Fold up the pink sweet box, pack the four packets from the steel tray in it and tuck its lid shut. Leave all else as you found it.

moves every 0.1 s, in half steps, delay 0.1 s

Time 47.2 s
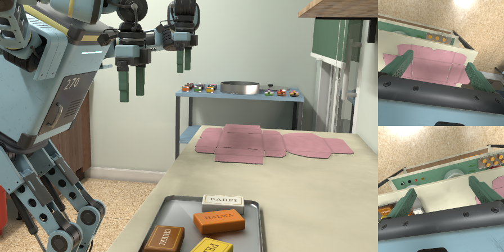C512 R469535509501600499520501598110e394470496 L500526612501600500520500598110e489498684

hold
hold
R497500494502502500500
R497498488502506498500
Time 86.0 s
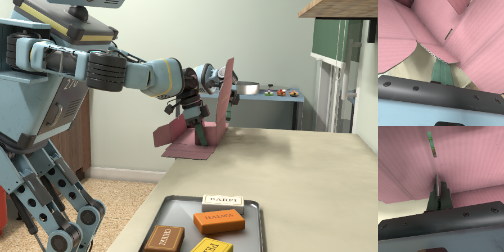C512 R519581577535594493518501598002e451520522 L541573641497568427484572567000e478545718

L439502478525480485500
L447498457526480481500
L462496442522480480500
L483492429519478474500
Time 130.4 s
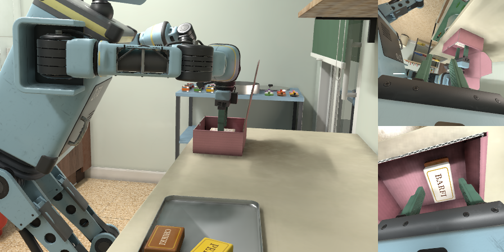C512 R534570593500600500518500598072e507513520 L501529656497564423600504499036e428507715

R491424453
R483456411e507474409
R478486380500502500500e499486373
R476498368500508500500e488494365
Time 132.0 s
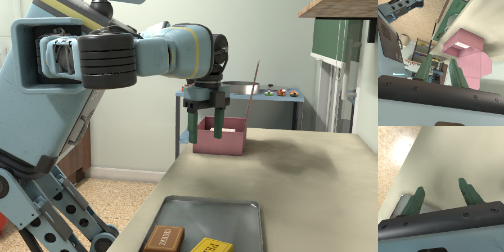C512 R515558493500600501578500563072e468508434 L501529656497564423600504499036e428506715

R475506372498536500500
R475508370498536500500
R475508370498536500500
R475508372498536500500
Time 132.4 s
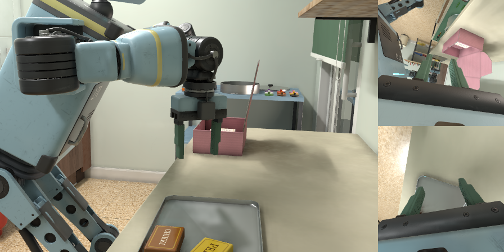C512 R509560464500600500592500539072e445509425 L501529656497564423600504499036e428506715

R475510372500536500500
R475510370500536500500
R475510370498536500500e449504495
R475510372498536500500e462506498
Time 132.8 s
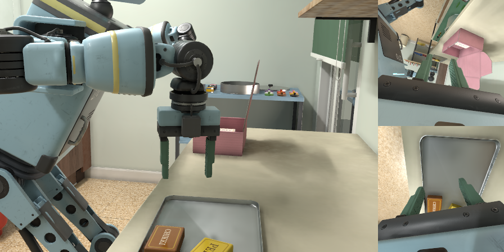C512 R503562435500600501599500513072e428509422 L501529656497564423600504499036e428506715

R476510382498534500500e472504499
R480508402498528500500e484500498
R485506429498520500500e494500499
R494502464e498500498
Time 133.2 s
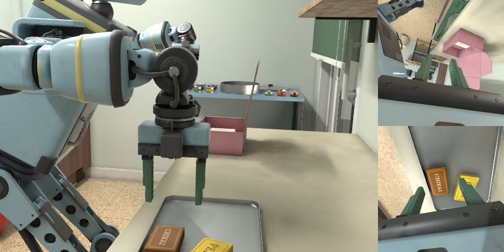C512 R498564411500600501599500489072e422510422 L501529656497564423600504499036e428507715

Re500502500
hold
R500500502500500500500
R498510502
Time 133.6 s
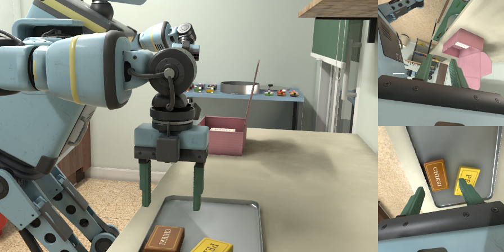C512 R498564409500600500599500487072e422510422 L501529656497564423600504499036e428507715

R489536507
R485554510
R488554505
R496544502
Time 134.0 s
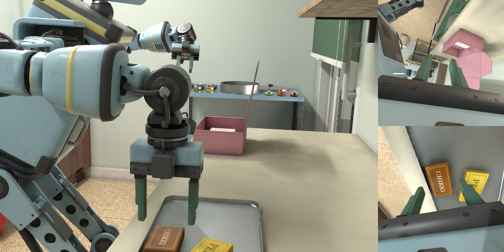C512 R496572410500600500599500487072e420510423 L501529656497564423600504499036e428507715

R500534500
R500524500
R500512500
hold
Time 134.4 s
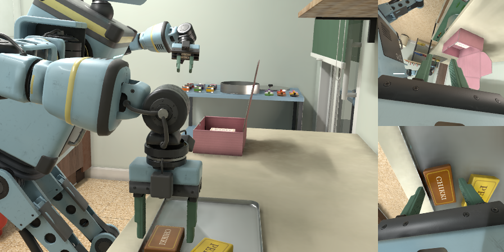C512 R496579410500600500599500487072e420510422 L501529656497564423600504499036e428507715

R500500500
hold
R500500500500502500477
hold
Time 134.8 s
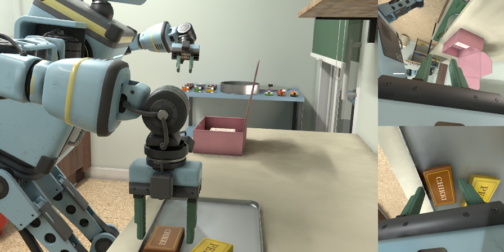C512 R496579410500600500599500487072e420510422 L501529656497564423600504499036e428507715

hold
hold
R500492500
R500470500
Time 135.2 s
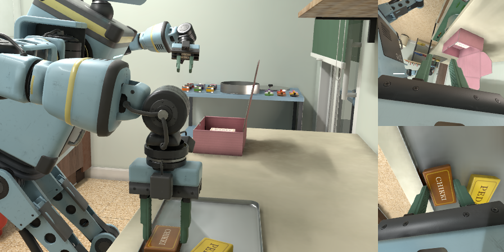C512 R496579410500600500599500486052e420510422 L501529656497564423600504499036e428507715

R503452512500496500500
R510448541500488500500
R518454575500478500500
R525468606500470500500
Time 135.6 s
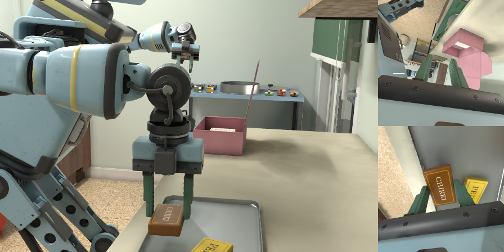C512 R497569416500600500600500492052e420510423 L500529656497564423600504499036e428507715

R529478624500464500500
R527482630500464500500
R528482632502464502500
R530484632502462502500
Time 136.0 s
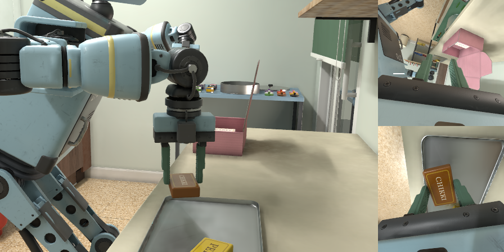C512 R503564443500600499598500519052e426509422 L501529656497564423600504499036e428507715

R530484632502462500500e585498509
R530484632502464500500e594492516
R530484632502464500500e603486526
R528488632500462500500e608490535
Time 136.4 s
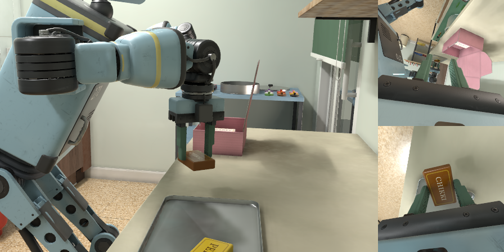C512 R509561472500600500589500546052e445509425 L501529656497564424600504499036e428506715

R530486632500462500500
R530488632502462500500
R530490632502464500500
R530494632502464500500
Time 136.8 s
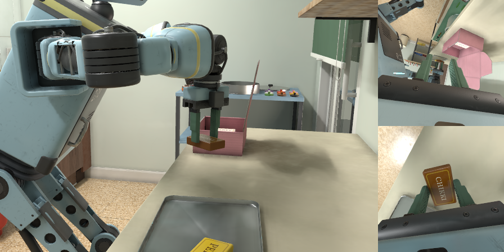C512 R516558501500600499572500569052e469507435 L501529656497564424600504499036e428507715

R530496632502462500500e598490592
R530496632502462500500e589488599
R530498632502464500500e579492606
R526500632502464500500
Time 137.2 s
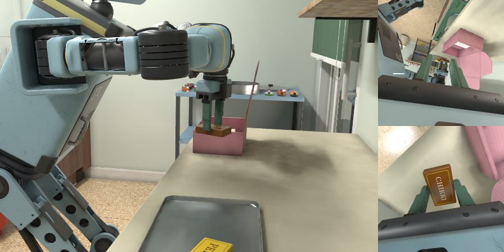C512 R522557531500600500550500587052e491505455 L501529656497564424600504499036e428507715

R526498632502464498500
R526502632502464498500
R525506622500470500500e537504621
R520514598500482500500e522502598
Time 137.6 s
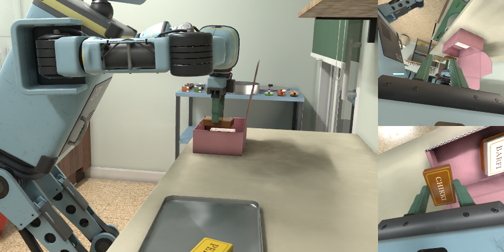C512 R527557560500600500525500597052e505506482 L501529656497564424600504499036e428507715

R515518567502490498500
R507512529
R503504506
hold
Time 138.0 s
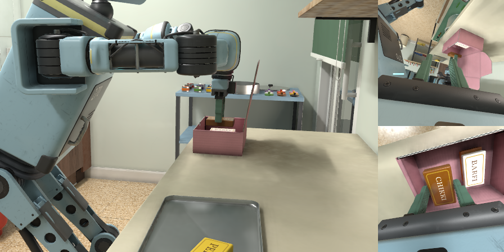C512 R530560572500600500518500598052e508507497 L501529656497564423600504499036e428507715

hold
R500530500
R500562500
R498578498
